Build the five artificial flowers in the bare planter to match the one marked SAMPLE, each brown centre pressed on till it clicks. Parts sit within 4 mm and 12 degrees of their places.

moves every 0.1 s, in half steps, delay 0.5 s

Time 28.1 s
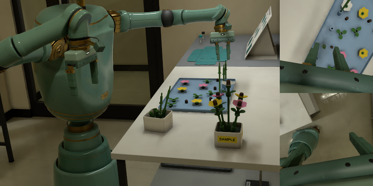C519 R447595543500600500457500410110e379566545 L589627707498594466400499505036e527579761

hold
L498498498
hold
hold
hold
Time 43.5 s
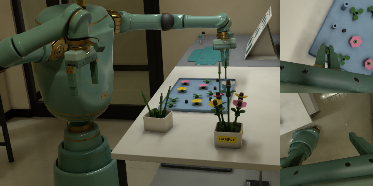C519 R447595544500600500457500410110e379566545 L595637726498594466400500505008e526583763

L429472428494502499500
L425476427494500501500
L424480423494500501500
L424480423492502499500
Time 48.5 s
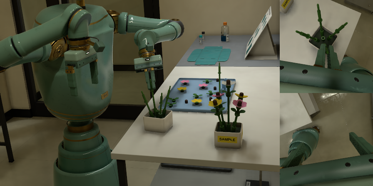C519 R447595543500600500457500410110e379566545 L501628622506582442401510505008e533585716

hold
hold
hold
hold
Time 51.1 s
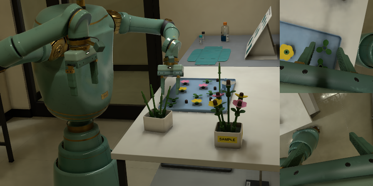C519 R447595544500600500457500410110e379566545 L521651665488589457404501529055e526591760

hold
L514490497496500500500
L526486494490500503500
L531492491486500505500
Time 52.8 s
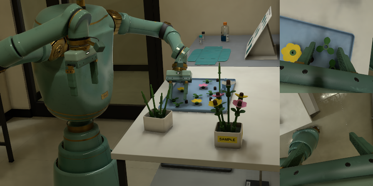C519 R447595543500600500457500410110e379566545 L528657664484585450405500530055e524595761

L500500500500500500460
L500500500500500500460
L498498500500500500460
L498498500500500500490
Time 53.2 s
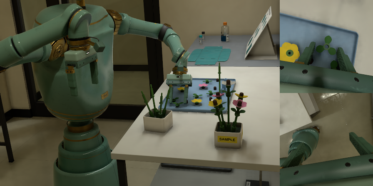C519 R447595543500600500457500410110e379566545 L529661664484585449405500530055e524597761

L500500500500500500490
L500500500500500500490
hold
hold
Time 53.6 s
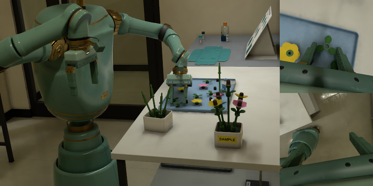C519 R447595543500600500457500410110e379566545 L528661664484585449405500530048e524597761

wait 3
L500488502
L500474500
L497460492502500500500
L494452482504502502500
L493440467e523470468
L490430453504504504500
L488422439506504503500
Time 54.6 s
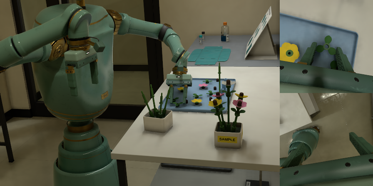C519 R447595543500600500457500410110e379566545 L529660664484585449404500530048e524597761

L487418431508504503500
L487420427508506503500
L485420423509506505500
L485422423509506505500
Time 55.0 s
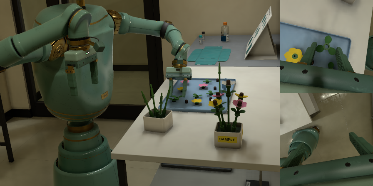C519 R447595544500600500457500410110e379566545 L528648659483586451405499530048e528590755

L485422421508506503500
L485428421508504503500
L482430419508504503500
L482430415508506503500
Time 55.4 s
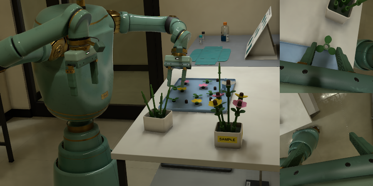C519 R447595543500600500457500410110e379566545 L526633646480588456406495533048e533583742

L482432415508506503500
L482436413508504503500
L482440411508504503500
L479450408506504501500
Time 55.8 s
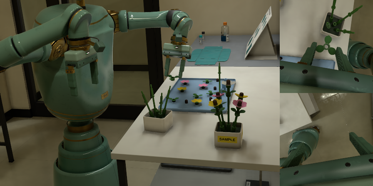C519 R447595543500600500457500410110e379566545 L523617629475590463408489536048e535573722

L477466408506502501500
L476514434504502502500
L477562466504502500500
L486582497
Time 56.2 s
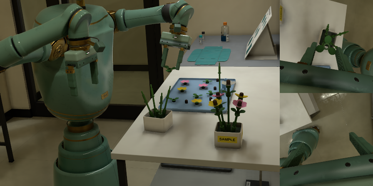C519 R447595543500600500457500410110e379566545 L519603611471591471410484539048e529562698

L491576515
L496560520
L496544516
L497524508
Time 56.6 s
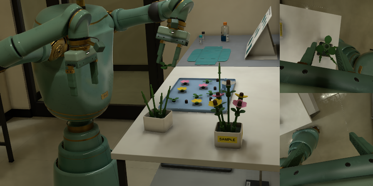C519 R447595543500600500457500410110e379566545 L514597593468592477411479541048e513559675

L498510504
hold
hold
hold
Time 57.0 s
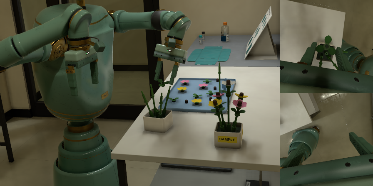C519 R447595544500600500457500410110e379566545 L511613595468592478411479541048e517568678

L496510504
L495520507500500502500
L495524509
L495522509
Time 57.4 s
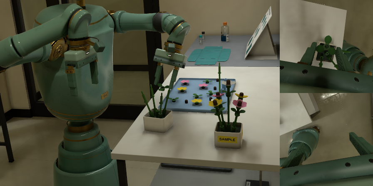C519 R447595543500600500457500410110e379566545 L511617596468592478411479541048e518570679

L497520508
L499516506
L500510504
L498506502
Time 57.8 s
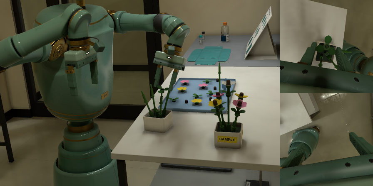C519 R447595543500600500457500410110e379566545 L510620596467592478411478541048e519571680

L498504502
hold
L498504502
hold
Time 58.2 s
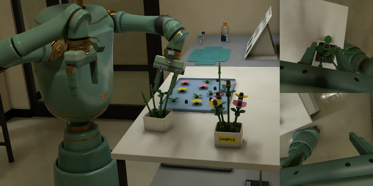C519 R447595543500600500457500410110e379566545 L510624598467592478411478541048e520574682

hold
hold
L498510504
L497522508
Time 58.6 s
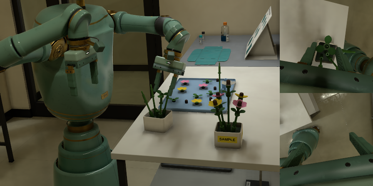C519 R447595543500600500457500410110e379566545 L510624598467592478411478541048e520575682

L497528510
L499526508
L499518506
L498506504500500500510
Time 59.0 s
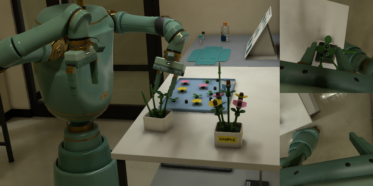C519 R447595543500600500457500410110e379566545 L510625598467592478411478541048e520575682

L498500502500500500506
hold
hold
L500500500
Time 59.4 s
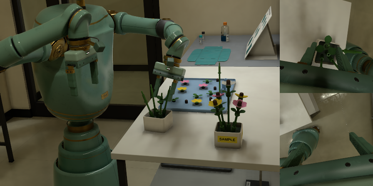C519 R447595543500600500457500410110e379566545 L509631600467592478412478541048e521578684

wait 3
L500486496
L504472496
L511466507500500498500
L520470524
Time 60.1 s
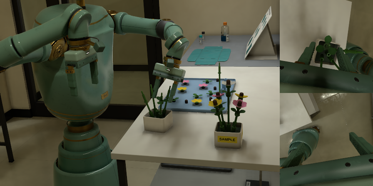C519 R447595543500600500457500410110e379566545 L509631600467592478412478541054e521579684

L531480549498504498500
L539494571498506496504
L546506588498506496500
L549512596498506496500
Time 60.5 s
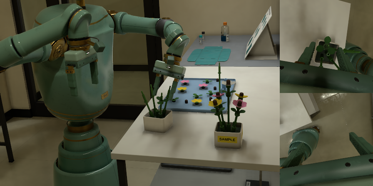C519 R447595543500600500457500410110e379566545 L510628599467592478411478541054e521577683

L549518598497506494500
L547522598497508494500
L545524596497510494500
L547526596497510494500
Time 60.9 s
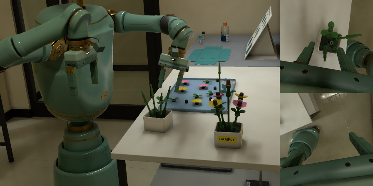C519 R447595543500600500457500410110e379566545 L518625613469592477412482544058e529576698

L547530598497508494500
L547530598497508494500
L545530596497508494500
L545534594497508494500e487512580
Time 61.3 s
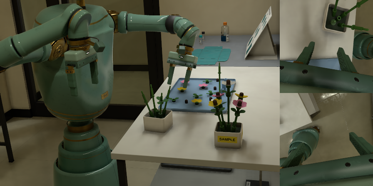C519 R447595543500600500457500410110e379566545 L527629631472593476414486548058e533579713

L545536592497508494500
L543538590497508494500
L541540589497506494500
L540544585497506494500
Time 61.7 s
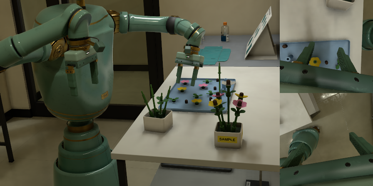C519 R447595543500600500457500410110e379566545 L537635652475594475416491554058e534583733

L535544571498506496500
L528542558498504498500
L518538539498502498500
L510532523
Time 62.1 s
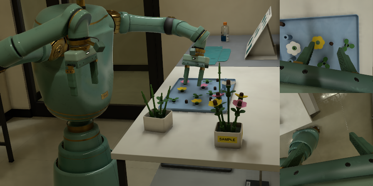C519 R447595543500600500457500410110e379566545 L547643671477594474419496559058e531586749

L505520510
hold
L500502500
hold
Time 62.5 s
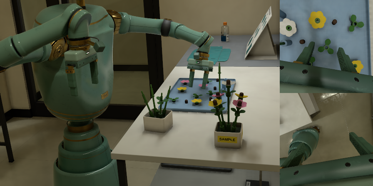C519 R447595543500600500457500410110e379566545 L554652686478594473422499562058e526590759

hold
hold
L496508500500502498500
L496516502
